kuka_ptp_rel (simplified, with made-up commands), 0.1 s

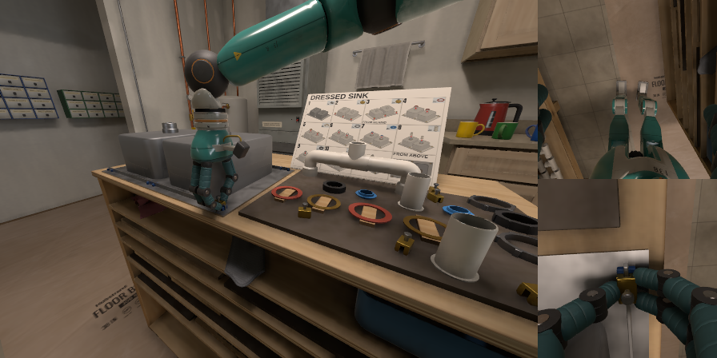R joints 98 66 -97 98 -82 67 127, 492 -242 22, 0 2 -100, -23 97 2, 9, tips 0 -13 144, 12 13 145, -12 13 145. L joints 122 46 -66 77 -69 110 -26, 469 72 347, 0 0 -100, 0 -100 0, 126, tips 0 75 145, 12 -74 147, -12 -74 147. Torso joints 467. Base. Head -46 20. Camera 172 -67 197, 65 -67 -34, -72 -70 0

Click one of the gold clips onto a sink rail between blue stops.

R: PTP_REL {A1 0.16, A2 0.13, A3 0.10, A4 0.11, A5 0.15, A6 0.24, A7 -0.01}
R: GRIP(0.0)
L: PTP_REL {A1 -0.06, A2 0.03, A3 0.00, A4 0.06, A5 0.01, A6 -0.03, A7 0.01}
